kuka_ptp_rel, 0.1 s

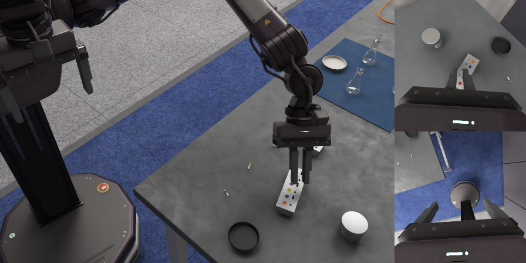R joints 148 3 -102 89 -84 58 173, 373 51 294, 0 0 -100, 0 -100 0, 110. L joints -46 123 18 80 -21 32 93, 624 436 51, 48 -31 -82, -54 -84 0, 14. Torso joints 639. Camera 896 -31 715, -56 40 -72, 58 81 0

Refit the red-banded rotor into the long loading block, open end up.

L: PTP_REL {A1 -0.54, A2 -0.02, A3 0.14, A4 -0.10, A5 0.33, A6 -0.18, A7 0.01}
